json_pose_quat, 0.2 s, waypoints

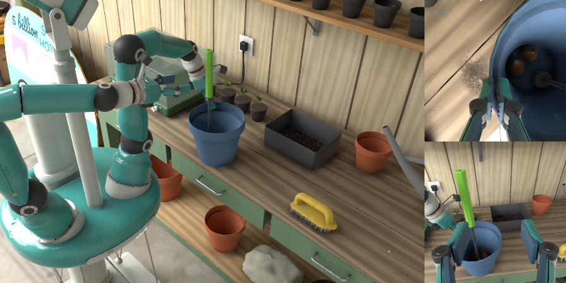R 245 242 1330, 10 98 -18, 99 -10 0, 64. L 103 522 1074, 29 24 -93, 67 -74 2, 4. Camera 1077 -462 1938, -56 57 -60, 71 70 0
{"right": {"position": [0.245, 0.242, 1.330], "rotation": [0.429, -0.569, -0.514, -0.477], "gripper": 0.064}, "left": {"position": [0.103, 0.522, 1.074], "rotation": [0.059, -0.916, -0.355, -0.179], "gripper": 0.004}}

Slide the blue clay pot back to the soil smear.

{"right": {"position": [0.245, 0.240, 1.330], "rotation": [0.433, -0.565, -0.512, -0.480]}, "left": {"position": [0.086, 0.530, 1.077], "rotation": [0.056, -0.915, -0.356, -0.183], "gripper": 0.000}}
